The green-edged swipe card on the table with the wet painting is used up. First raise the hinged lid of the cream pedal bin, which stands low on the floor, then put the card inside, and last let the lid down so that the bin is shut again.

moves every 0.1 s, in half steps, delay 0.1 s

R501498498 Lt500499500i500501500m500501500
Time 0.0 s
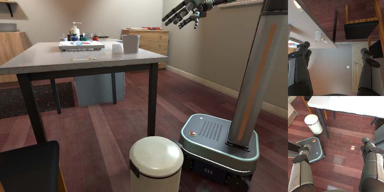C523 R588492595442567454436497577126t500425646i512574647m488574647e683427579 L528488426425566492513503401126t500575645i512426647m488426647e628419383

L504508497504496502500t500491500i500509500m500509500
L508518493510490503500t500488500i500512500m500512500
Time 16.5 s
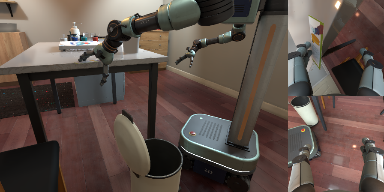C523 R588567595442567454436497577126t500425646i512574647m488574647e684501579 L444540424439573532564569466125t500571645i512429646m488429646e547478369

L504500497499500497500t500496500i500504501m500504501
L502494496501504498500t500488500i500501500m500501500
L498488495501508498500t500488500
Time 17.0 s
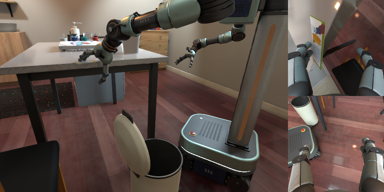C523 R588567595442567454436497577126t500425646i512574647m488574647e684501579 L443539423441573534563568464112t500560645i512430646m488430646e546475368

L496490495502510501500t500496500
L496492495503510504500t500496500
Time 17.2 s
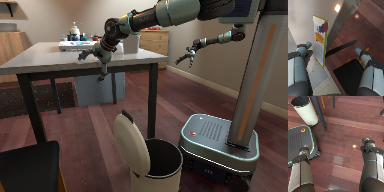C523 R588567595442567454436497577126t500425646i512574647m488574647e684501579 L443538423442572537562569462109t500556645i512430646m488430646e545475368

L496492495503510504500t500497500
L496492495503510504500t500497500
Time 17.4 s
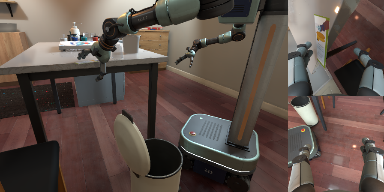C523 R588567595442567454436497577126t500425646i512574647m488574647e684501579 L442538423442571540559570460107t500554645i512430646m488430646e545474368

L496492495502510501500
L496494495502510501500t500498500
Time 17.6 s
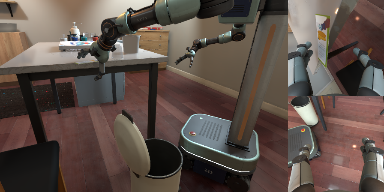C523 R588567595442567454436497577126t500425646i512574647m488574647e684501579 L441537423443571542557571459105t500553645i512430646m488430646e545474368

L495492497504510502500t500498500
L496494495503510504500
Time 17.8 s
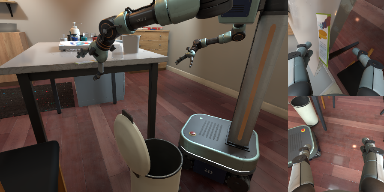C523 R588567595442567454436497577126t500425646i512574647m488574647e684501579 L441537422445570545556571457104t500552645i512430646m488430646e545475368

L496492495503510504500t500498500
L496492495501510503500t500507501i500503501m500503501
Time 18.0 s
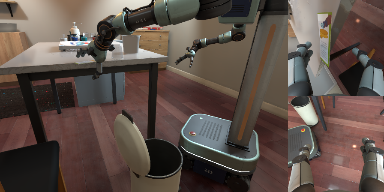C523 R588567595442567454436497577126t500425646i512574647m488574647e684501579 L440536422446569548553572456103t500551645i512430646m488430646e544475369

L496492495501510503500t500499502i500510503m500510503
L496494495503510504500t500502500i500508500m500508500
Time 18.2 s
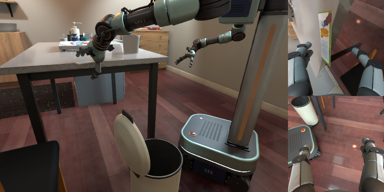C523 R588567595442567454436497577126t500425646i512574647m488574647e684501579 L439535422447568550551573454105t500554646i512432647m488432647e544476369

L496494495504510502500t500496499i500510499m500510499
L496494498504510502500i500508499m500508499
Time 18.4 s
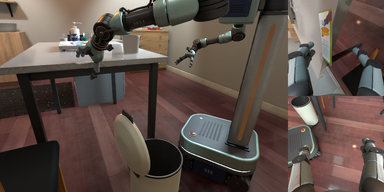C523 R588567595442567454436497577126t500425646i512574647m488574647e684501579 L439535421448567553548574453097t500553646i512439648m488439648e544477370

L495492497502510501500i500510499m500510499
L496492495501512503500t500498500i500511500m500511500
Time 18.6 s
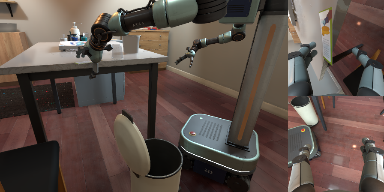C523 R588567595442567454436497577126t500425646i512574647m488574647e684501579 L438534421450566555546575452089t500550646i512444647m488444647e543478371

L496492495501510503500t500496500i500511500m500511500
L497494496503510504500t500495500i500512500m500512500
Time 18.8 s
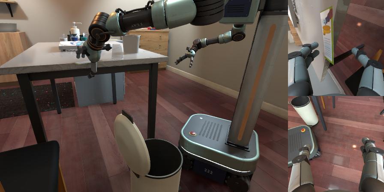C523 R588567595442567454436497577126t500425646i512574647m488574647e684501579 L438534421451566557544575451081t500550646i512451647m488451647e542479372

L496494495503510504500t500494500i500512500m500512500
L495492497504510502500t500494500i500512500m500512500
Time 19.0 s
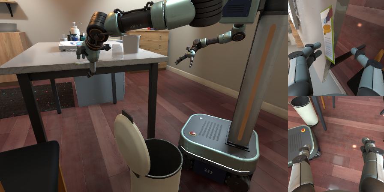C523 R588567595442567454436497577126t500425646i512574647m488574647e684501579 L437533420453565560541576450071t500546646i512458647m488458647e542480373

L495492497502510501500t500493500i500512500m500512500
L495492497501510503500t500491500i500512500m500512500
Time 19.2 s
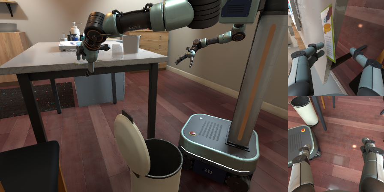C523 R588567595442567454436497577126t500425646i512574647m488574647e684501579 L436533420455564562539577449061t500543646i512465647m488465647e540481375

L496492495501510503500t500488500i500512500m500512500
L496494495504510502500t500488500i500512500m500512500
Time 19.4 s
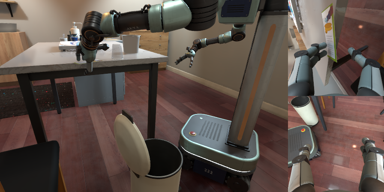C523 R588567595442567454436497577126t500425646i512574647m488574647e684501579 L436532420456563564536577448048t500537646i512472647m488472647e539482376

L496494495504510502500t500488500i500506500m500506500
L495494497503510504500t500488500i500506500m500506500
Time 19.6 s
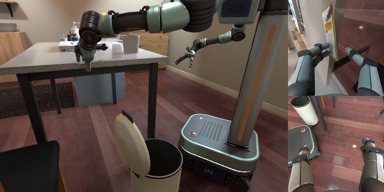C523 R588567595442567454436497577126t500425646i512574647m488574647e684501579 L435532420458562566534578448033t500529646i512479647m488479647e538483378

L496492498501510503500t500495499i500505499m500505499
L497492496501510503500t500488495i500513496m500513496
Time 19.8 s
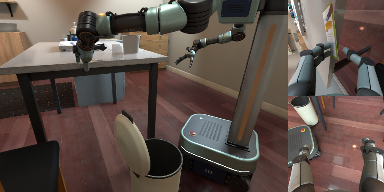C523 R588567595442567454436497577126t500425646i512574647m488574647e684501579 L435531419460561568531579447024t500522646i512482647m488482647e536484380

L499494497t500497500i500501500m500501500
Lt500492498i500504498m500504498
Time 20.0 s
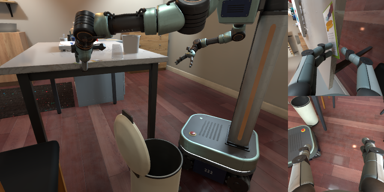C523 R588567595442567454436497577126t500425646i512574647m488574647e684501579 L434531419462561570529579447012t500517643i512488645m488488645e535484381

Lt500502503i500496502m500496502
Lt500499500i500501500m500501500
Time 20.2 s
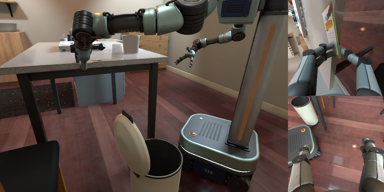C523 R588567595442567454436497577126t500425646i512574647m488574647e684501579 L434531419462561570529579447010t500515644i512488645m488488645e535484381

Lt500501502i500500502m500500502
Lt500496501i500503501m500503501
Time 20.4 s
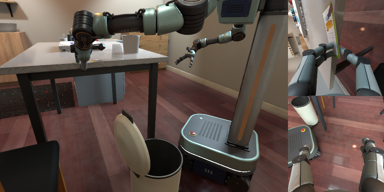C523 R588567595442567454436497577126t500425646i512574647m488574647e684501579 L434531419462561570529579447012t500516645i512487646m488487646e535484381

Li500504501m500504501
Lt500495500i500501500m500505500
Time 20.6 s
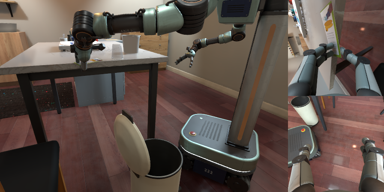C523 R588567595442567454436497577126t500425646i512574647m488574647e684501579 L434531419462561570529579447010t500514646i512488647m488488647e535484381

Lt500494500m500501500
Lt500499499i500502499m500503499
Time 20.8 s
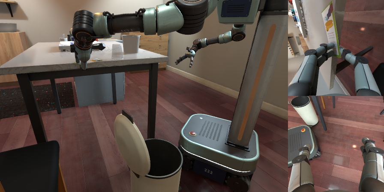C523 R588567595442567454436497577126t500425646i512574647m488574647e684501579 L434530419462561570529579447006t500512646i512488647m488489648e535484381

Lt500496497i500507497m500507497
L500498500t500497498
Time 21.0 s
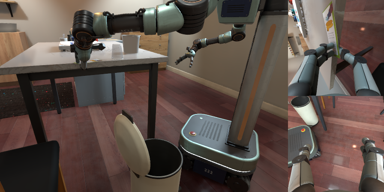C523 R588567595442567454436497577126t500425646i512574647m488574647e684501579 L434530419462561570529579447005t500511645i512488647m488489647e535484381

Li500507498
L503498499i500505499
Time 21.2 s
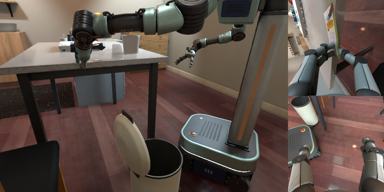C523 R588567595442567454436497577126t500425646i512574647m488574647e684501579 L434530419462561570529580447002t500509644i512490646m488490647e535484382

L503496499t500496499i500505499m500506498
L501494498t500495498i500506498m500506498
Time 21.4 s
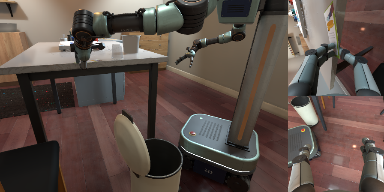C523 R588567595442567454436497577126t500425646i512574647m488574647e684501579 L434530419462561570529580447002t500509645i512491646m488491646e535484381

L501488498t500494498i500506498m500507498
L504482497t500494497i500507497
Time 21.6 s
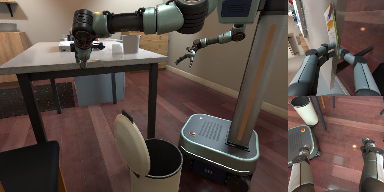C523 R588567595442567454436497577126t500425646i512574647m488574647e684501579 L434530419462561570529579447000t500509645i512491646m488492646e535483381

L505474496t500493497i500508497m500506497
L506466492t500492497i500508497m500507497
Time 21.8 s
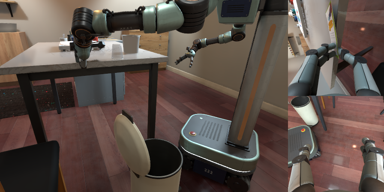C523 R588567595442567454436497577126t500425646i512574647m488574647e684501579 L434528419462561570529579447000t500508644i512492646m488493646e536482379

L506456488t500492497i500508497
L508448484t500492497i500508497m500508497
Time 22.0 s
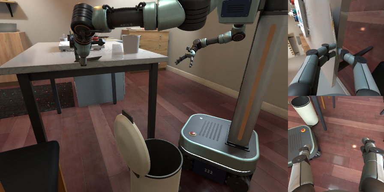C523 R588567595442567454436497577126t500425646i512574647m488574647e684501579 L435524418462561570529579447000t500507644i512493646m488494646e536479377

L508446484t500491496i500509496m500509496
L508462488t500490496i500510496m500510496
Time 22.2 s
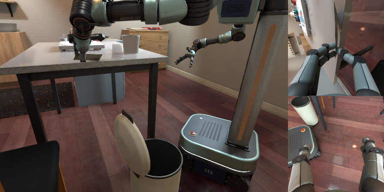C523 R588567595442567454436497577126t500425646i512574647m488574647e684501579 L435519416462561570529579446000t500507644i512493646m488494646e537475374

Lt500489495i500511495m500510495
hold
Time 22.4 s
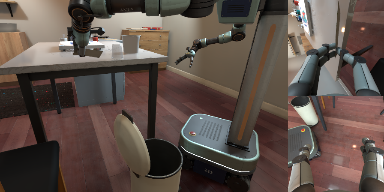C523 R588567595442567454436497577126t500425646i512574647m488574647e684501579 L436516415462561569529579446000t500506644i512494646m488494646e537473373

hold
L510498485502502492500
